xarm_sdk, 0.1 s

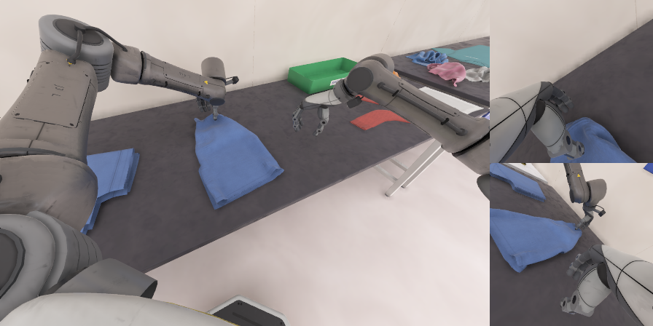R 691 7 112, -1 0 -100, 26 97 0, 44, tips 14 21 134, 25 80 135, 7 81 135, -11 81 131. L 770 421 51, 0 0 -100, -59 -81 0, 70, tips 12 -8 134, 25 -94 136, 6 -94 135, -11 -94 132. Base. Head 20 46. Camera 133 29 486, 65 24 -72, 34 -94 0
right.set_servo_cartesian([690.5, 7.4, 112.5, 180.0, -0.6, 165.1])
right.set_gripper_position(359)
right.move_thumb(13.6, 20.5, 134.0)
right.move_index(24.6, 80.5, 135.1)
right.move_middle(6.7, 80.5, 135.1)
right.move_ring(-11.4, 81.2, 131.2)
left.set_servo_cartesian([769.9, 421.4, 51.2, -179.9, -0.2, -35.9])
left.set_gripper_position(572)
left.move_thumb(11.6, -8.0, 133.7)
left.move_index(24.6, -94.0, 135.6)
left.move_middle(6.4, -93.8, 135.3)
left.move_ring(-11.4, -94.3, 131.7)
base.move(0.0, 0.0, 0.0)
head.move(20.0, 45.8)

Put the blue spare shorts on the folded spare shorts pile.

right.set_servo_cartesian([690.5, 7.1, 112.5, 180.0, -0.5, 165.1])
right.move_thumb(13.1, 20.4, 133.8)
right.move_index(24.6, 80.6, 135.1)
right.move_middle(6.7, 81.2, 135.1)
right.move_ring(-11.1, 81.0, 131.0)
left.set_servo_cartesian([768.0, 419.0, 73.8, -179.9, -0.3, -35.9])
left.set_gripper_position(574)
left.move_thumb(11.8, -7.6, 133.3)
left.move_index(25.1, -94.3, 135.0)
left.move_ring(-11.3, -94.6, 131.8)
base.move(0.0, -0.1, 0.0)
